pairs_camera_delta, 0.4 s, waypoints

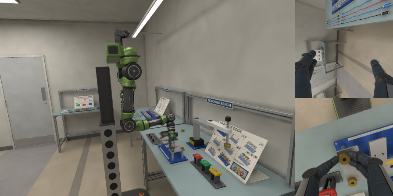R 197 400 1194, 6 98 20, -7 -20 98, 19, tips 0 -19 144, 12 17 146, -12 17 146. L -296 101 1939, -15 46 88, 17 89 -43, 126, tips 0 75 145, 12 -74 147, -12 -74 147. Base. Camera 1522, -6 -99 -16

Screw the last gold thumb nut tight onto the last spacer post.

R: position x=-6 y=-1 z=+17 rotation rx=-1.2 ry=-1.6 rz=+0.1 grip=+11 thumb thumb_x=+0 thumb_y=-6 thumb_z=+0 index index_x=+0 index_y=+7 index_z=+0 middle middle_x=+0 middle_y=+7 middle_z=+0 | L: position x=+0 y=+0 z=-1 | base forward=+0 left=+0 turn_left=+0.0
